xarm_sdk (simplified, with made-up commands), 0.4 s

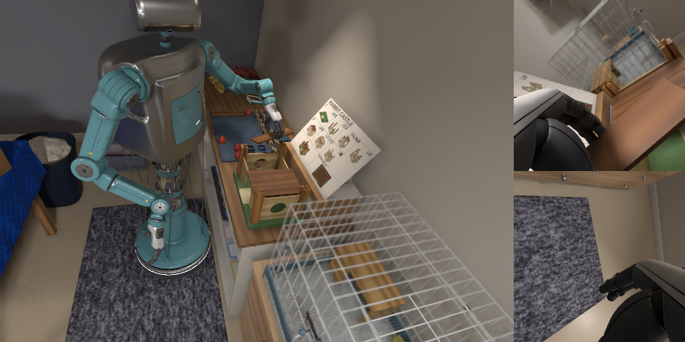R 156 -361 732, -53 -18 -83, 74 -57 -35, 96, tips 15 -12 123, 21 106 124, 4 106 125. L 434 223 1085, 17 -10 -98, -84 51 -20, 46, tips 15 -16 125, 21 -77 125, 5 -78 125. Base. Camera 678 -838 1774, -20 73 -65, 91 38 15
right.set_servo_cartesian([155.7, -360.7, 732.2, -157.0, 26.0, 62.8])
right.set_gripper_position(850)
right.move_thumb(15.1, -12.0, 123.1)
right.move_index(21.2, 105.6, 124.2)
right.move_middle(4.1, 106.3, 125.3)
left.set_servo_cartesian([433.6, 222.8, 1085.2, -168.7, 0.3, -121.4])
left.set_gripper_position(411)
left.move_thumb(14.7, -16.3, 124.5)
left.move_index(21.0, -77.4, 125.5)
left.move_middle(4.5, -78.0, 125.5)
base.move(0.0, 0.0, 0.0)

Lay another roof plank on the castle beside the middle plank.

right.set_servo_cartesian([155.6, -360.8, 732.1, -157.0, 26.0, 62.8])
right.move_thumb(15.0, -12.0, 123.1)
right.move_middle(4.0, 106.3, 125.3)
left.set_servo_cartesian([453.3, 160.3, 1047.2, -167.1, -0.2, -138.3])
left.set_gripper_position(277)
left.move_thumb(17.1, -48.8, 115.6)
left.move_index(20.5, -56.9, 120.9)
left.move_middle(4.4, -65.4, 122.5)
base.move(0.2, -0.2, 0.0)
